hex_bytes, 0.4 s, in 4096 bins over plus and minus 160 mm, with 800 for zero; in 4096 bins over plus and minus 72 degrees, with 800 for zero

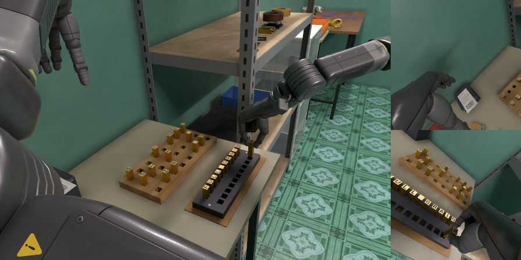R 133 429 637, -1 100 1, -86 -2 52, 2, tips 15 34 124, 16 57 126, 7 45 62, -10 42 56, -22 41 51. L -227 150 463, 0 100 0, 73 0 -68, 96, tips 15 12 123, 21 -106 124, 4 -106 125, -13 -107 122, -28 -104 102. Base. Camera 1283, -2 51 86, 100 5 0

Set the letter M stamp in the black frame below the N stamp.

8128058207F480482AFFF800800800800800800800800800800800800800800800800800800800800800000800800800800800800800800800800800800800800800800800800
